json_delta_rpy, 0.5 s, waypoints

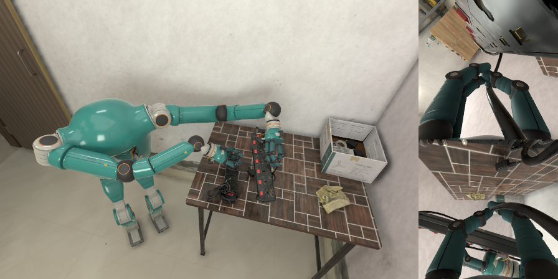R 446 470 172, 40 74 -54, -88 48 1, 3, tips 0 0 142, 12 7 147, -12 33 147. L 591 536 266, 73 -44 -53, 13 85 -51, 0, tips 0 -3 139, 12 -4 143, -12 -2 143. Camera 977 -9 972, -63 37 -68, 51 86 0

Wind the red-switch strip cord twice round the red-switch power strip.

{"right": {"position": {"x": -3.9, "y": 1.3, "z": -19.6}, "rotation": {"roll": 0.0, "pitch": 0.0, "yaw": 0.2}, "grip": 0.00, "thumb": {"thumb_x": 0.0, "thumb_y": 11.6, "thumb_z": -7.0}, "index": {"index_x": 0.0, "index_y": -16.4, "index_z": -8.1}, "middle": {"middle_x": 0.0, "middle_y": -0.6, "middle_z": -0.1}}, "left": {"position": {"x": 3.3, "y": 16.6, "z": -37.3}, "rotation": {"roll": -0.6, "pitch": -1.7, "yaw": 0.5}, "thumb": {"thumb_x": 0.0, "thumb_y": -13.3, "thumb_z": -8.3}, "index": {"index_x": 0.0, "index_y": 13.6, "index_z": -7.4}, "middle": {"middle_x": 0.0, "middle_y": 12.5, "middle_z": -7.0}}}
